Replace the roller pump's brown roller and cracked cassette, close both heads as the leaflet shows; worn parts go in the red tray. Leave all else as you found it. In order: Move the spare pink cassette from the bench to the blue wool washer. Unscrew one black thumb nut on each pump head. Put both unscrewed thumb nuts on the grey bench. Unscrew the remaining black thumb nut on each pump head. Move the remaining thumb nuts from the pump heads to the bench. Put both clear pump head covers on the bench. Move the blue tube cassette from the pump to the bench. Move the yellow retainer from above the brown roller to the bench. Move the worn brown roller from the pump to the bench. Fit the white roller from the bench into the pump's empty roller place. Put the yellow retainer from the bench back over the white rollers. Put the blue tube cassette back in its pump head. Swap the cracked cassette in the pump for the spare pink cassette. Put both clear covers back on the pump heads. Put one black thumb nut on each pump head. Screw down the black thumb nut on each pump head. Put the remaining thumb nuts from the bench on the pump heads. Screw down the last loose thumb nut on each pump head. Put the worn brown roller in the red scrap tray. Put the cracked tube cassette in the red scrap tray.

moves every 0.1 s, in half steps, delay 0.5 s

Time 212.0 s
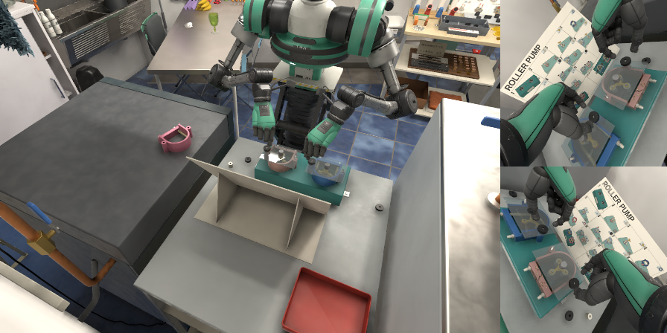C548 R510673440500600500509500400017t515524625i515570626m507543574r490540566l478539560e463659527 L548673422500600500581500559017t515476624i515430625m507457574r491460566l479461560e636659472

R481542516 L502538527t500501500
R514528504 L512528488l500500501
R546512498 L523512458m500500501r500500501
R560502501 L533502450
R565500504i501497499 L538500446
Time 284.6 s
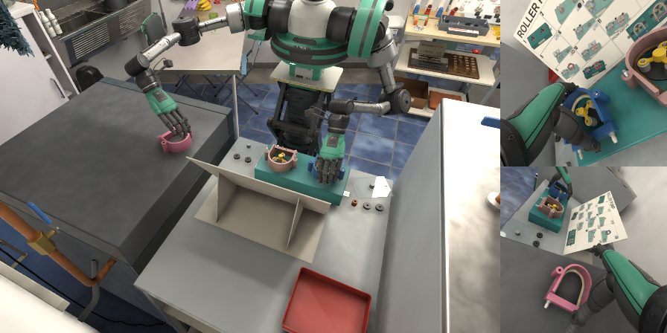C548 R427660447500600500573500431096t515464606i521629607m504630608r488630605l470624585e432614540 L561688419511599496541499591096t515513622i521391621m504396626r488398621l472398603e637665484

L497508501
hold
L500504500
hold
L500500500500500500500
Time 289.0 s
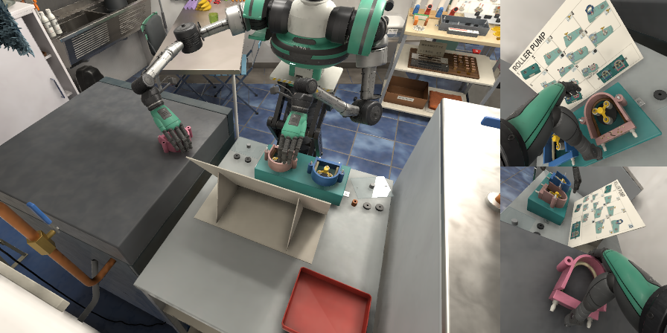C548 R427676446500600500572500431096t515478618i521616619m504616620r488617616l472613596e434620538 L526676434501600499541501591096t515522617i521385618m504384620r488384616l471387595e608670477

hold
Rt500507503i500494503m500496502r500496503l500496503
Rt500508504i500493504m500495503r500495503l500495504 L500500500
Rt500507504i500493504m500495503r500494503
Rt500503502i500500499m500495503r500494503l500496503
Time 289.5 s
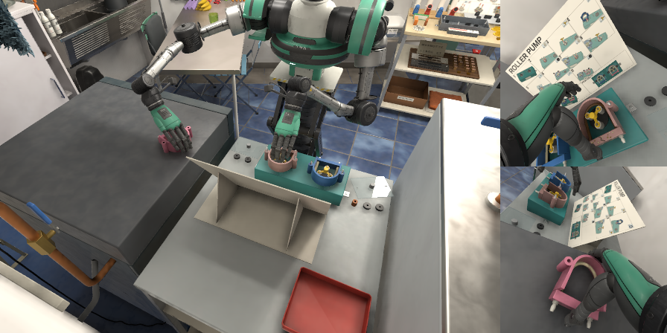C548 R427676446500600500572500431096t515478618i521616619m504616620r488617616l472613596e434620538 L522676436500600499540501592096t515522617i521385618m504384620r488384616l471387595e604671477

Rt500501500m500495503r500495503l501493504
Ri500500499m500495502r500496502l501494504
Rm500495501r500495501
Ri500502499m500495500r500495500
Rm500495500r500495500
Rm500494501r500495500l500497501
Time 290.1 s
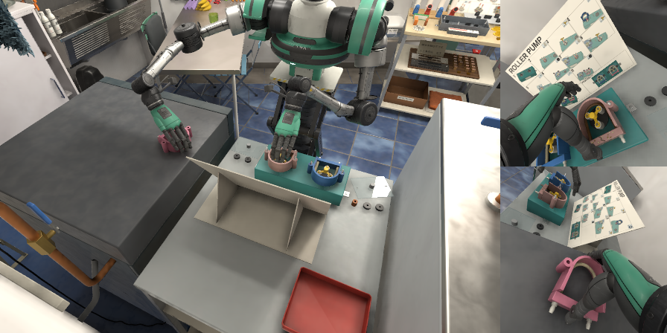C548 R427676446500600500572500431096t515480620i521612621m504610623r488610620l471608600e434620538 L522676436500600499540501592096t515522617i521385618m504384620r488384616l471387595e604671477

Rt500507502i500498501m500499500r500501500l499500500
Rt500514504i500494502m500498500
Rt500520504i499491503m500496500l500502499
Rt500515503m500492501
R500496500m500490501 L500506500
R500490500 L500528500
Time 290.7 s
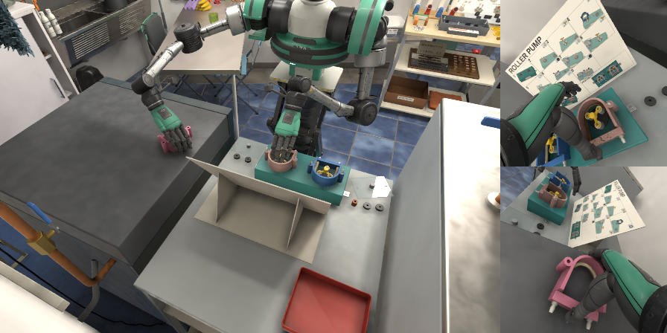C548 R427676446500600500572500431096t515481620i521614619m504602625r488600622l473600604e434620538 L522676436500600499540501592096t515522617i521385618m504384620r488384616l471387595e604671477

R500480500t499511502m501489501 L503548499
R502474501 L503556499
R502474501 L502554501
L502548501e523502509
Rt498512502i500494502 L502536501
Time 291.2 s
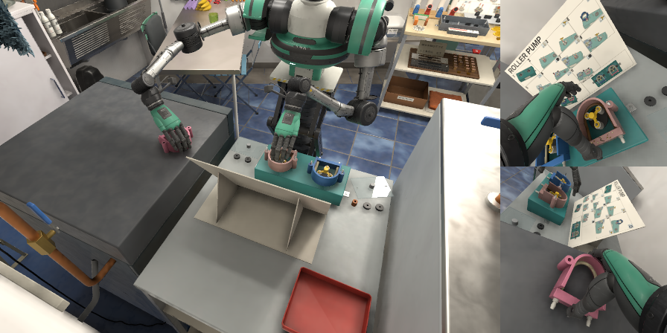C548 R427676446500600500572500431096t516489622i521611620m503605625r488603622l472602603e434620538 L522677436500600499540501592096t515522617i521385618m504384620r488384616l471387595e604671477

L500518500
hold
hold
hold
hold
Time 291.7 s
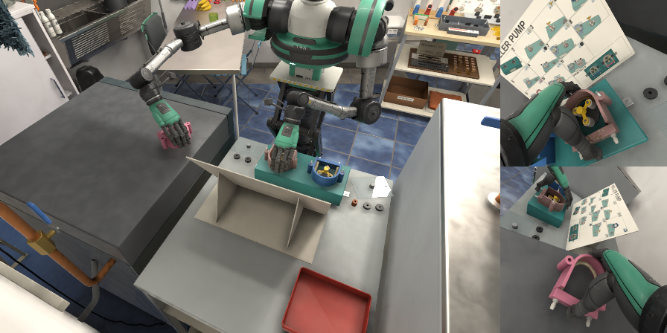C548 R427671446500600500572500431096t516488622i521610620m504604625r488603622l472602603e433619539 L522691436500600500540500592096t515522617i521385618m504384620r488384616l471387595e609672481

Lt500497502i500503502m500504502r500503502l500505504
R500498500 Lt500496503i500504503m500505503r500505503l500506505
Li500504503m500505503l500506505
Li500499500m500505503r500505503l501505504
L502500501t500495503m500505503r500504503l501505503
Lt500495503i500500499m500505502r500504502l500504503
Rt498511502i501495502 Lt500498501m500505501r500505501
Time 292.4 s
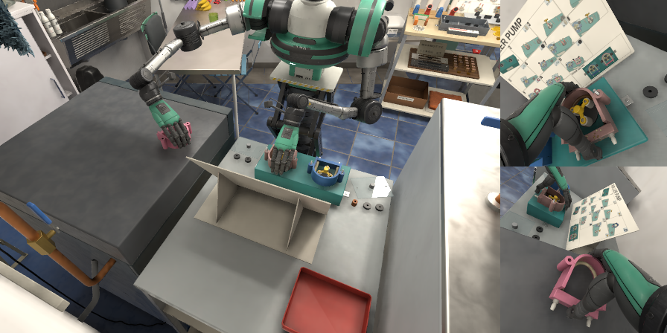C548 R427671446500600500572500431096t515488622i521609621m504604625r488603622l472602603e433619539 L522692436500600500540501592096t515521618i521385619m504385620r488384616l471388596e610672482

Lt500499499m500505500r500506501
Lt500497501m500501500r500502500l500499499
Lt499488504i500504502m500501501
Lt500481506i500507503m500503501
Lt500478505i500509503m500506501
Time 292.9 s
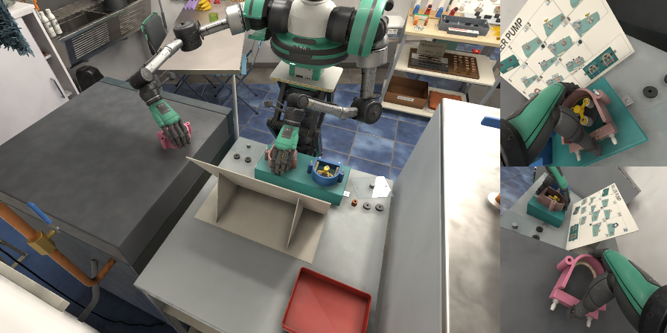C548 R427671446500600500572500431096t515488622i521609621m504604625r488603622l472602603e433619539 L522692436500600500540500592096t515518621i521385619m504394625r488392621l472397603e610672482

R509498501500504500500 L500498500
R531496495500512500500 L501488498t501480505i499508503m500507501
R558494493500522500500t500511502i498495502 L501472498t501482504m500508501
R580492492500528500500e492488533 L500450500
R590490491500532500500e493486526 L500434500
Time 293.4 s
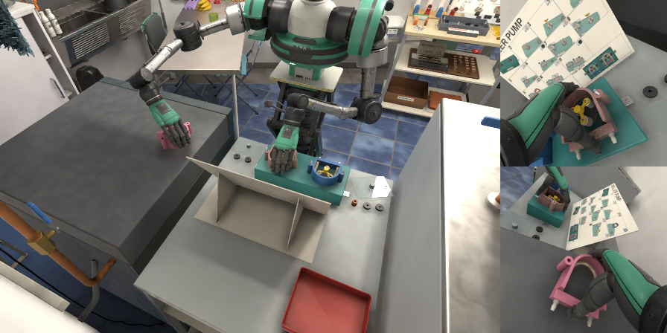C548 R427671446500600500572500431096t514488622i522609621m504604625r488603622l472602603e433619539 L522692436500600500540500592096t515515622i521387620m504394626r488395621l472400605e610672482

R593488489500534500500e496488518 L500426500
R595490490501536498500 L505428491
R593492489501536498500 L526438469
R593494489500536500500 L547452446500498500500
R596498488500536500500 L561464430
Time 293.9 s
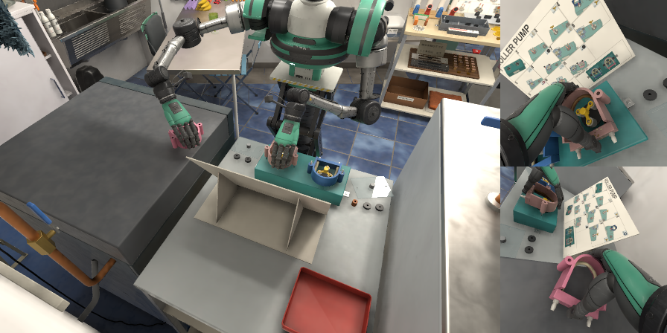C548 R440670444500600500560500420096t515488622i521610621m504604625r488603622l472602603e432618544 L522685436500600500540500592096t515513623i521388620m504394626r488395621l473400605e609672480

R596502488500536500500 L568472422500496500500
R593506489500536500500 L570474419
R592508488500536500500 L569474418500496500500
R592508488500534500500 L568474419498496499500
R593510489500534500500e531522425 L568474419498496499500
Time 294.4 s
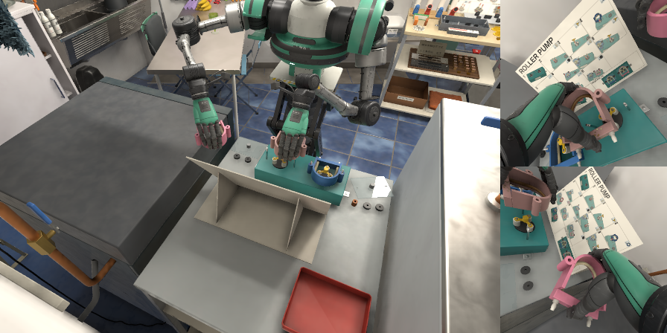C548 R465668441500600500531500405096t515488622i521610621m504604625r488603622l472602603e432616545 L529669429500600499540501592096t515513623i521388620m504394626r488395621l473400605e606669474

R593510489499536502500e540522419 L569476420t499483504
R593508489499536502500e549524415 L569478420499496502500
R595510490500534500500e559528414 L569482420499496502500
R592510488500534500500t500510502i500494502m500489501e570526416 L569490420500496500500
R586508489499532502500e575524424 L565510425498496499500
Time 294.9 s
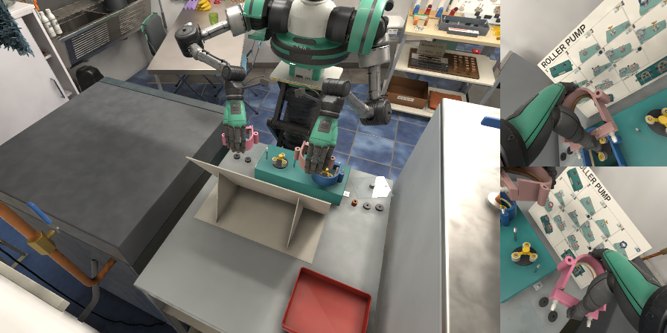C548 R490670438500600500500500400096t515488622i521610621m504604625r488603622l472602603e436621532 L547663407500600500537500593096t515513623i521388620m504394626r488395621l472400605e614665468

R576508490499528502500e572518436 L557534434498496499500
R553518494500518500500 L542570453
R525522497500510500500 L530592467
R507514500 L524600472497498501500
L521602473
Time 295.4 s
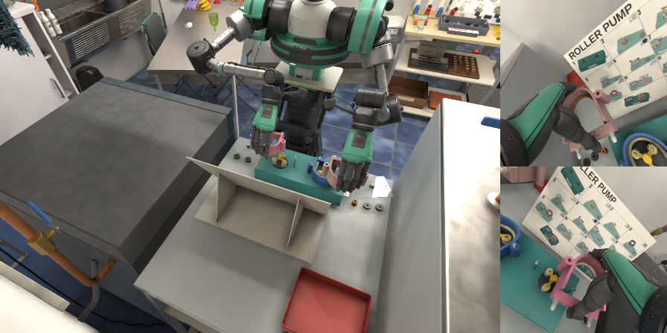C548 R514672435500600500468500405096t515488622i521610621m504604625r488603622l472602603e449628510 L565659386500600500534500594096t515514623i521388620m504394626r488395621l472400605e620659461

Rt498510502 L523604474498498499500
L523602474
L522594476500498500500
L516582482
L505562491
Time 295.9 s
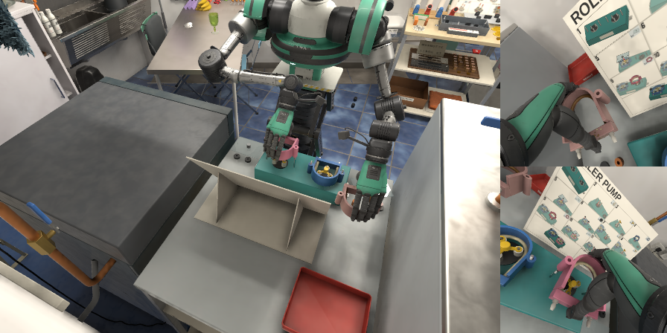C548 R524676434500600500457500410096t515488622i521609621m504604625r488603622l472602603e461632501 L575679374499600500532501595096t515514623i521388620m504394626r488395621l472400604e624660465

L500540500
L499518502
hold
hold
hold
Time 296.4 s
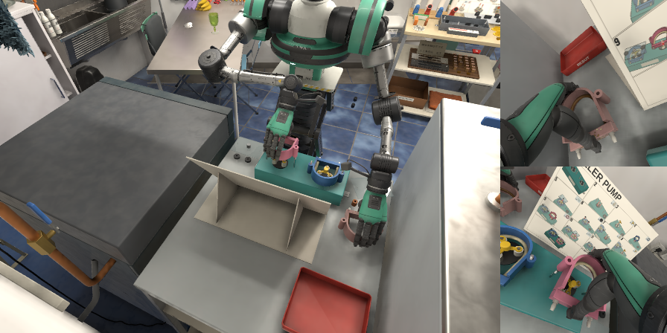C548 R524676434500600500457500410096t515487622i521609621m504604625r488603622l472602603e461632501 L580703368499600500531500595096t515514623i521388620m504394626r488395621l472400604e623662467

hold
R501500503
R502500504
R502502504500498500500
R505502503
R505502503500498500500 Lt500484504
R503506502
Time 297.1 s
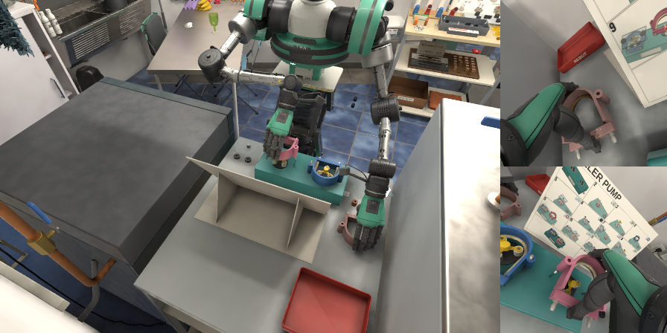C548 R524676434500600500457500410096t515487622i521609621m504604625r488603622l472602603e461632501 L580707368500600500531500595096t514514622i521388620m504394626r488395621l472399604e622663468

R500508500
R500510500
R500510500
R500510500
R500510500
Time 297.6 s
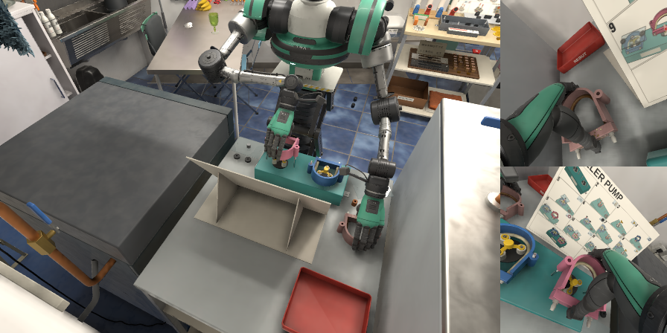C548 R525677435500600500458500409096t515487622i521609621m504604625r488603622l472602603e461632501 L580707368500600500531500595096t514514622i521388620m504394626r488395621l472399604e622663468

R499510502
R499510502
R500510500
R500510500
R500510500
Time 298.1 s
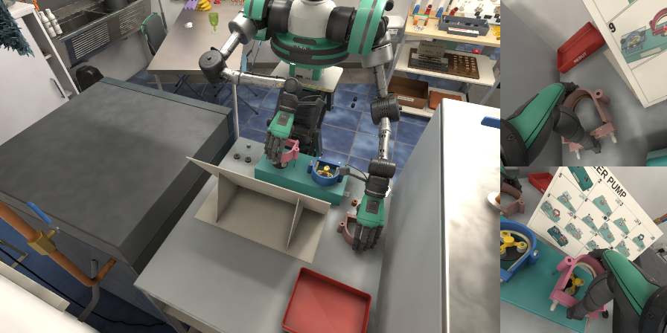C548 R525680435500600500458500409096t515487622i521609621m504603625r488603622l472602603e461633501 L580707368500600500531500595096t514514622i521388620m504394626r488395621l472399604e622663468

R500510500
R500510500 Lt501484504m501508501
R500510500
R500510500
R500510500
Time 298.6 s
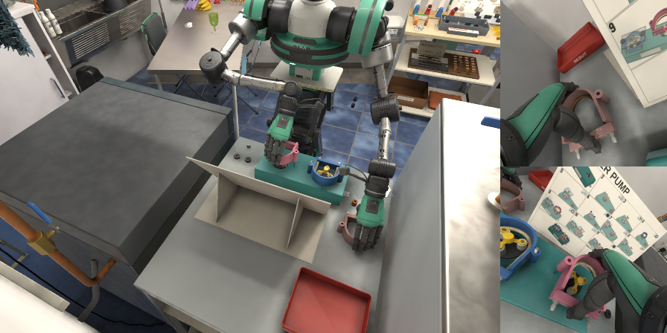C548 R525683435500600500458500409096t515487622i521609621m504604625r488603622l472602603e461634502 L580707368500600500531500595096t514514622i521388620m504394626r488395621l472398604e622663468

R500510500
R500510500
R500510500
R500510500
R500510500e498498499
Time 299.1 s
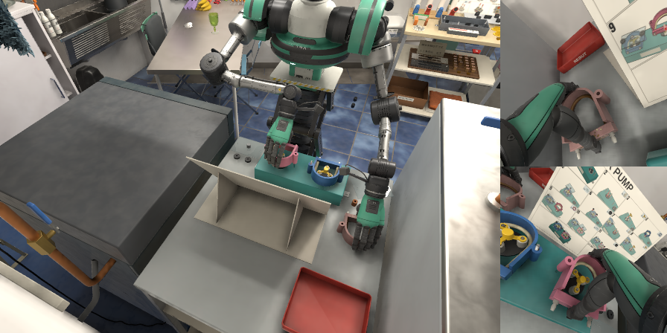C548 R525686435500600500458500409096t514487622i521609621m504604625r488603622l472602603e462636503 L580707368500600500531500595096t515514622i521388620m504394626r488395621l472398604e622663468

R500510500
R500510500
R500510500
R500510500
R500510500
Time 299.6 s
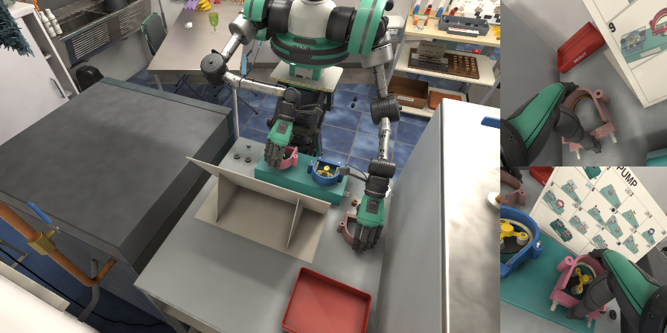C548 R525689435500600500458500409096t514487622i521609621m504604625r488603622l472602603e462637503 L580707368500600500531500595096t515514622i521388620m504394626r488395621l472398604e622663468

R500510500
R500510500
hold
hold
R500500500
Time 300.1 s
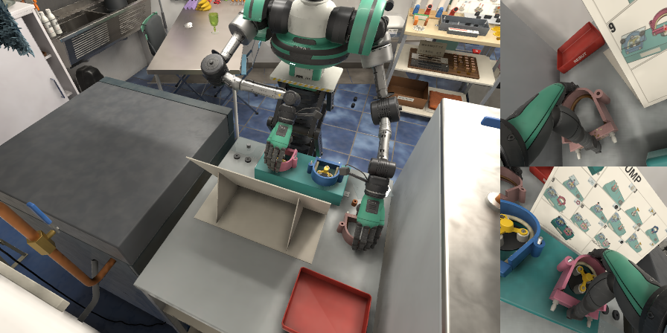C548 R525692435500600500458500409096t514487622i521609621m504604625r488603622l472602603e462637503 L580707368500600500531500595096t515514622i521388620m504394626r488395621l472398604e622663468

hold
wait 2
R500498500
hold
hold
R500500500
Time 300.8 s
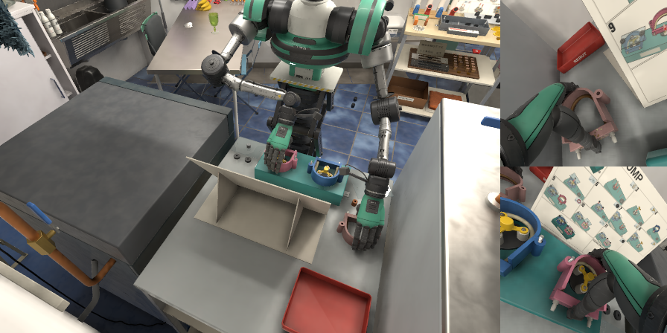C548 R525693435500600500458500409096t514487622i521609621m504604625r488603622l472602603e462638503 L580707368500600500531500595096t515514622i521388620m504395626r488395621l472398604e622663468

Rt500509502i500497501m501491501 Lt501487503i499506502
Rt500504501i500499501m500496501 Lt500495502i499503501m500503501l500499500
Rt500499500i500501500m500501500 Lt500501500i500499500m500499500
Rt500499499i500501499r500501500l500501499 Lt500501499i500498499m500498499r500499500
Rt500498499i500501499m500502500r500503500l500502498 Lt500500499i500498498m500498498r500497500l500499499
Rt500498499i500502499m500502500r500503500l500503498 Lt500501499i500498498m500497498r500496500l500498499
Lt500501499i500497498m500497498r500497499
Rt500499499i500502499m500503498r500503499l500504498 Lt500501499r500498499l500498499
Rt501498499m500507496r500508496l500505497 Lt500501498i500500501
Ri500501500 Lt500503498i500502502m500498499r500498499l500498499
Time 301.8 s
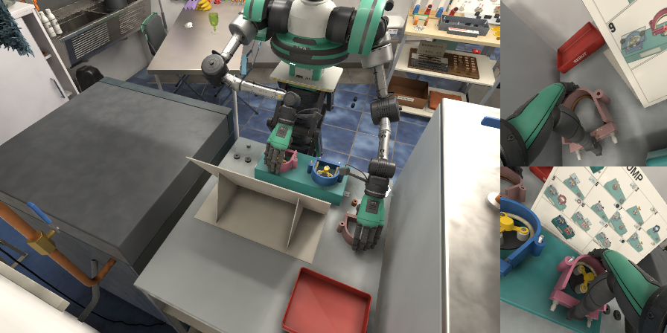C548 R525693435500600500458500409096t514485621i521611620m504605625r488603622l472602603e462638503 L580707368500600500531500595096t515518621i521387620m504394626r488395621l472398603e622663468

R500498500t501498500i500500501l500503498 Lt500502498i500503502m500497498r500495497l500495496
R500482500i500499501 L499484502t500501500i500503502m500497499
R500462500t500499500l500501499 L499464502l500496497
R499446502 L500452500m500499500l500496497
R501440503 L502448501t500499500
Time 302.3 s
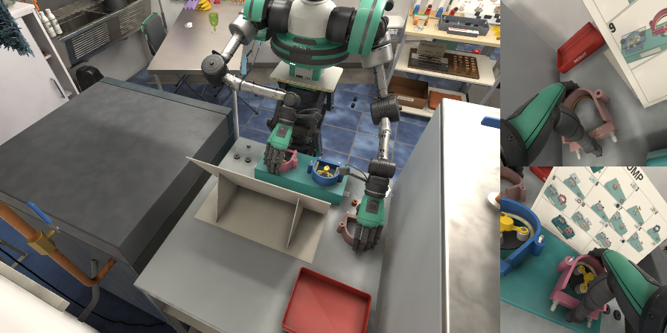C548 R525693435500600500458500409096t514483620i521613619m504609623r488609620l472608600e462638503 L580707368500600500531500595096t515518620i521384617m504390623r488391620l472395602e622663468

R500446500 L502456501l499496497
R502462501 L500468500
R500478500e497486493 L498482499
hold
hold
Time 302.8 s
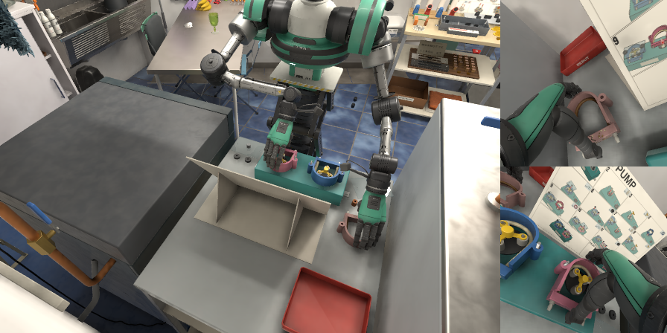C548 R525686435500600500458500409096t515481619i521613620m504614621r488614618l472611598e462636503 L580701368500600499531501595096t515520619i521387620m504387622r487386617l473392600e623662467

hold
hold
Lm500504500r500501500
Lt500498502i498502502m500522499r500516503l500503502
Lt500496504i496505503m501556483r500546496l502529509
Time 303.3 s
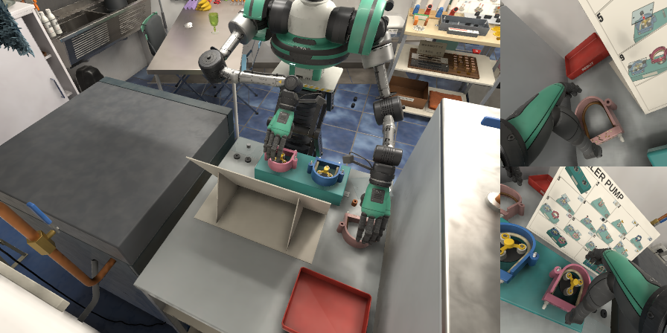C548 R525678435500600500458500409096t515481619i521613620m504614621r488614618l472611597e461632501 L580694368500600500531500595096t515519619i521387620m504387622r487386617l472390599e624661466

Lt500494504i495507503m502561461r502567469l506562494
Lt500495503m502542457r502554452l507564465
Lm501515473r502526460l504537456
Lr501505478l502509470
Lm500501495
Lr501500495
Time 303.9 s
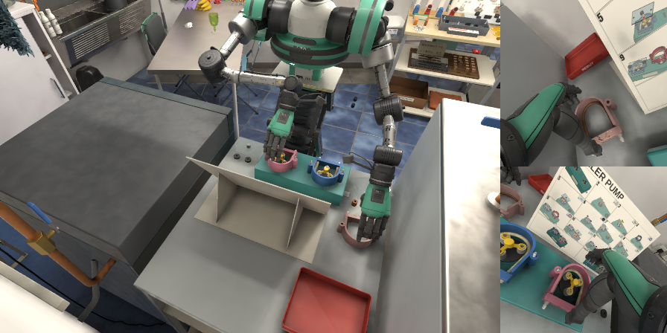C548 R525678435500600500458500409096t515481619i521613620m504614621r488614618l472611597e461632501 L580694368500600500531500595091t515516621i518390622m504429613r487420618l473409607e624661466

Ri499499501m500496501 Lr500500498l500500498
Rt500502501i497497502m500477500r500484503l500496503 Lr500500498
Rt500505503i495495503m501443482r500453496l502468510 Ll500500498
Rt500506503i495494503m502438459r501432469l506439497 Ll500500498
Rt500506502i497495502m502460458r502446452l507436467
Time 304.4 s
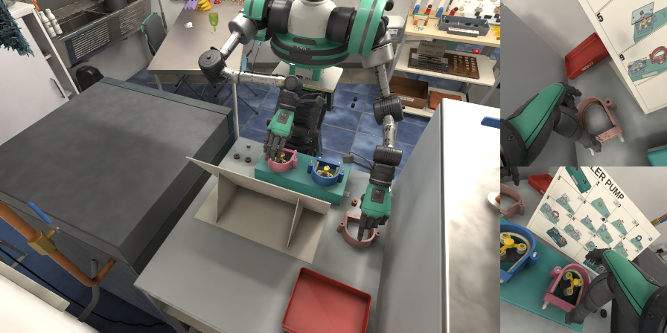C548 R525678435500600500458500409096t515481619i521613620m504614621r488614618l472611597e461632501 L580694368500600500531500595072t515512623i516394624m506457575r490460568l479461563e624661466

Rt500503501m501486475r502475459l504463455
Rr501495480l502490467
Rm501499495l501500490
Rr500500495l500500496
Rr500501496l500500498
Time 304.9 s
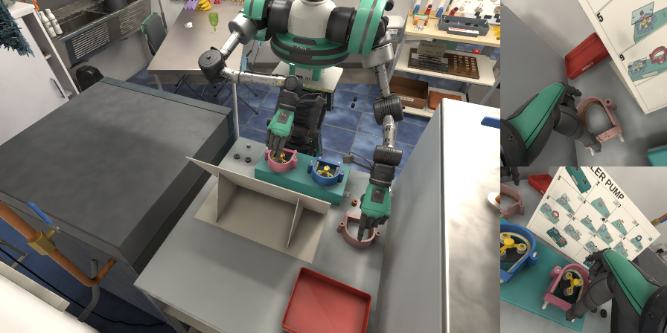C548 R525678435500600500458500409078t515486622i516608623m505550593r489552601l476562603e461632501 L580694368500600500531500595072t515512623i516394624m506457574r490460566l478461560e624661466

Rm500500499
Rl500500499
Rr500500499
hold
hold
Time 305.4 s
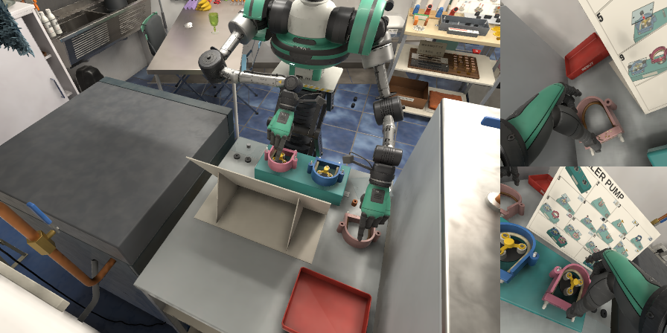C548 R525678435500600500458500409072t515487623i515606624m506544575r490540568l479539561e461632501 L580694368500600500531500595072t515512623i516394624m506457574r490460566l478461560e624661466

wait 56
R481494524500490500500t500510502i500490502 L513496524500502500500t500492502i500504501
R459488548500480500500t500515502i500485502 L528492550t500487502i500509502
R443488571500474500500t500516501i500484501 L541492574500504500500t500486501i500511501
R437496581501470498500t500512500i500488500 L546496589500506500500i500513500
R435520580501470498500t500511500i500489500e423480608 L552504595500506500500i500512500
R439546573501472498500t500513500i500488500e437482611 L552508595500506500500i499512500
R443562566503474499500t500513500i500488500 L552512592501506498500t499513498i499513500
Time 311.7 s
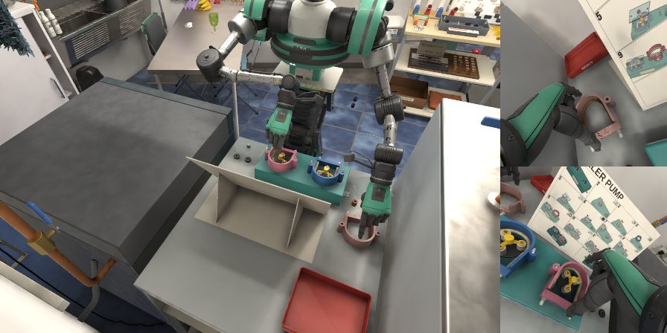C548 R522677437500600500463500407064t515492624i515600625m506544575r490540566l478539560e459632503 L582694371500600500532500595067t515509624i516397625m506457574r490460566l478461560e625662467

R445568563503474499500t500510500i500488500 L551514589503506499500i500512500
R448566559500476500500t500509500i500495500 L549516588503506499500i500512500
R452562555498478499500t500508500i500494500 L546512582502506501500t500497500i500501500
R464548544500482500500t500501499i500495499m500500499 L536510564t501488501i501504499m500500499r500500499l501499498
R475532529500488500500t501506498i501488497m500500497r500500498l501500498 L525508543501502498500t500496500i500505500m500500501r500499500l501500500
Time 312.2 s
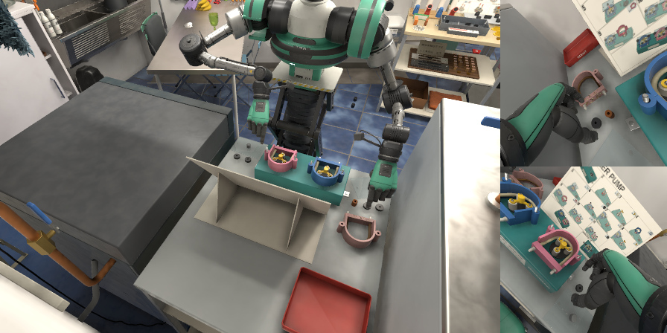C548 R506682457500600500488500401032t515514625i515578626m506544575r490540566l478539560e439628528 L595694394499600498536502593045t515497625i515417625m506457574r490460566l478461560e641664488

R486516512t500501500i500499500m499500500r501500500l501500500 L514504520501502498500t500495499i500504500r500500501
Rt500507499i500496499m500500499r500500499l500500499 L506502506t500493499i499503500r500500501l500500501
Rt501511498i501492498m500500497r500500497l500500498 Lt500490500i499502500
Rt500499500i499501500m500500501r500500501l500500501 Lt500488500
Ri499506502 Lt500487500
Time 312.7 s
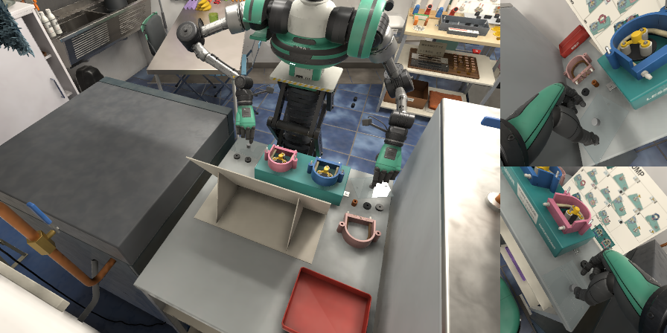C548 R494697471500600500508500400015t515525624i516567625m506544574r490540566l478539560e433625552 L606697414499600499540501592042t515500625i516428625m506457573r490460565l479461559e650661511

Rt499493502m500500502r500500502l500500502 Lt500488500i500501500
Rm500500501 Lt500488500
Lt500498499i501505499m500499500
Lt501492498i502511497m500500498r500500497l500500498
Lt500496500i500499500m500499500r500500499l500500499
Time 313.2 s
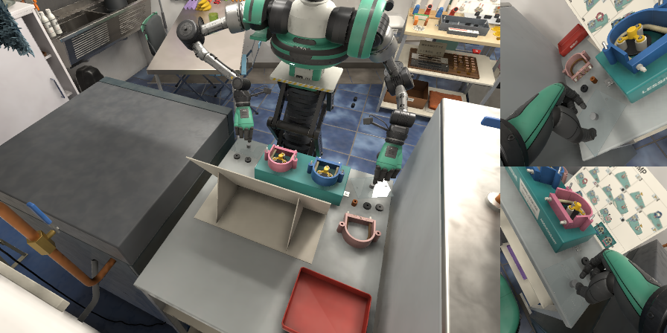C548 R493699472500600500509500400005t516532623i516561624m506543572r490540565l479539559e433624554 L607698416500600499540501591029t515488625i515432625m506457574r490460566l479461560e651660514

Lt500496500i500501500
R502504501 L500502500t500492499i500505499m500500498r500499499l500500499
R500520500500502500500 L498520499500502500500t499501500i499498500m500500501r500500501l500500501
R501536498 L498538499500506500500t500501501i499495501m500500501
R501536498500502500500 L498540499500506500500
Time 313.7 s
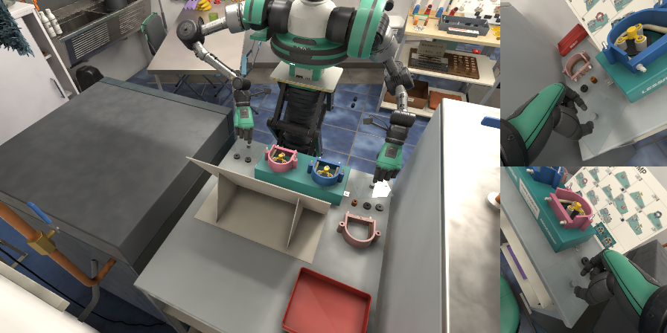C548 R493698472500600500509500400013t515527625i515566626m506544574r490540566l479539560e433624554 L607698416500600499540501592012t516475623i516440624m506457573r490460565l479461559e651660514

R500528500500502500500 L500532500500504500500
R500516500500502500500 L501516498
L500506500
hold
hold
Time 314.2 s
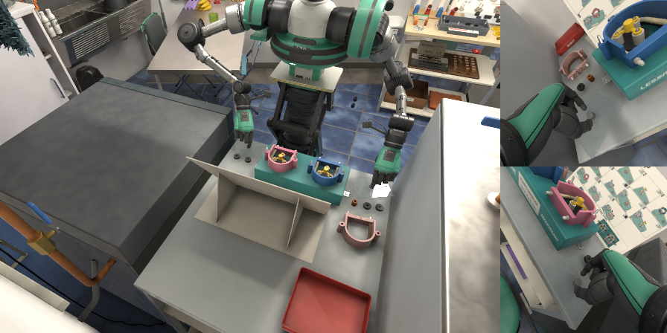C548 R493704472500600500508500400013t515527625i515566626m506544574r490540566l479539560e433626554 L607703415500600500543500590012t515473624i515435625m506456574r490460566l478461560e650660514

Rt500504500i500497500 Lt500496500i500502500
Rt500507500i500494500 Lt500494500i500504500
Lt500494500i500504500
Rt500505500i500494500 Lt499495500i500505500
Rt500501499i500497499 Lt499495500i500503500
Rt500506498i501493498m500500499r500500499l500500499 Lt500496499i500504499m500500499
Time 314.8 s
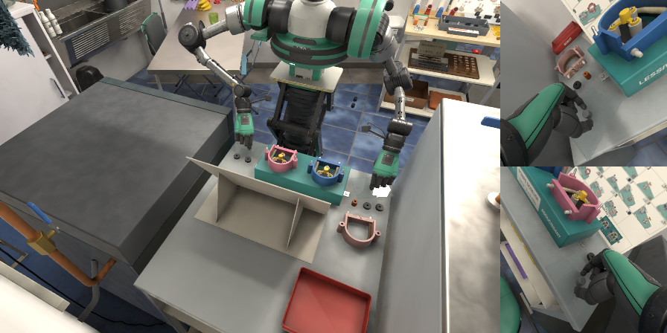C548 R493707472500600500507500400013t515527625i515566626m506544574r490540566l479539560e434628553 L607706415500600499544501590012t515473625i515434625m506456575r490460566l478461560e650660515

Rt501509497i502491497m500500497r500500497l501500497 Lt501492497i501508497m500500497r500500497l501500497
Rt501510497 Li501509497
R500496500m500500497r500500497l501501497 L500498500t501490497i502510497m500500497r500500497
R500486500m500500497r500500497l501500497 L500486500m500500497r500500497l501499497
R501472498t501509498m500500497l500500498 L500472500m500500497r500500497
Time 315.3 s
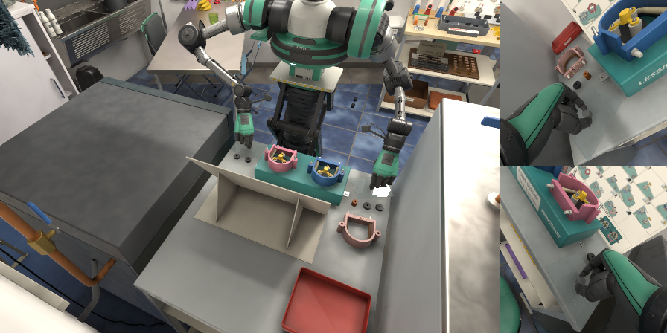C548 R493706472500600500507500400005t515531625i515561626m506544574r490540566l479539560e434628553 L607706415500600499544501590005t515467625i515438626m506456574r490460566l478461560e650660515

R506450494i501491497m500500497r500500497l500500498e493478496 L496448500500502500500i501509498m500500497r500500497
R512430488e493474489 L492426502500504500500m500500497r500500497l500500498
R517412480m500500497r500500497l500501498e494474480 L480408502500506500500
R524404472e495478466 L471402501500508500500m500500497r500499498l500500498
R533406461m500500497r499501498l500501498e500482446 L457404502500512500500
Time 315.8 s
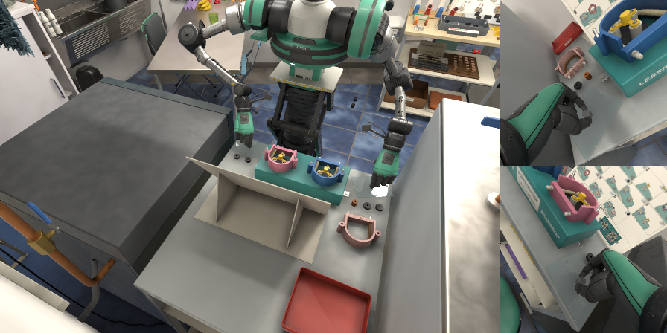C548 R493705472500600500507500400004t515533624i516560626m506544570r491540561l479539555e434628553 L607704415500600499544501590004t515466624i516439625m506456570r490460562l479460556e650660515

R539416451502498501500 L442414502502518501500m500500497r499499498l500499498
R549438434m500501498l500501499 L421438503503524499500
R558466423500498500500m500501498r500501499l500501499 L405464503501528498500
R565484416 L396484502500532500500t502490497m500499499r500498499l500499500e483496420
R565492416500498500500e549510396 L394492501501532503500e472502422
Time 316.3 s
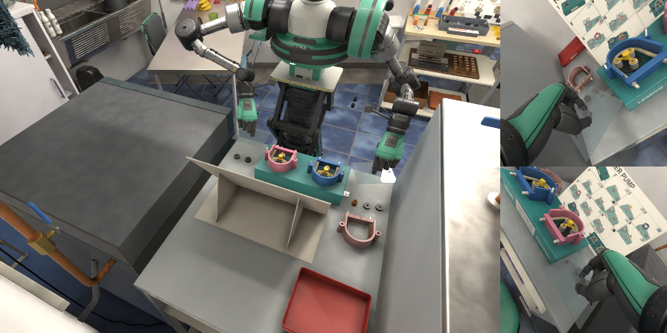C548 R497684467500600499507499400004t515533624i516560625m506544566r491540558l479540553e432622549 L602683416500600499548501588004t515466624i516439626m506456566r491460558l479460553e653658509

R564494417r500502499e554504407 L396496502501530503500e462504428
R559496426e555504421 L405498503499528502500
R541506448 L431510502499520502500
R522518471 L461520502501512503500
R509516489 L482516503
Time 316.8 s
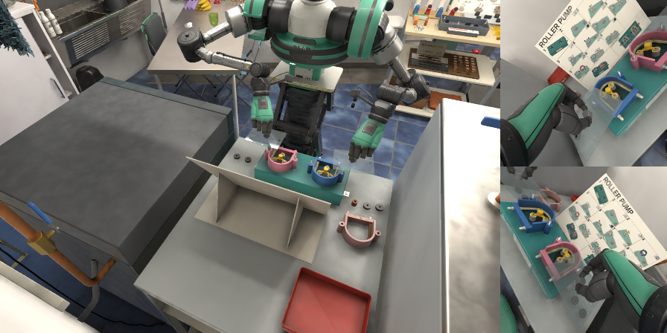C548 R512673448500600500508500400005t515533624i516560625m506545563r490541556l478542551e439623525 L579672416501600500568500573004t515466624i516439626m506455563r490458556l478459551e653655489

L493504503499502502500
hold
hold
L501500498
R500502500 L500502496
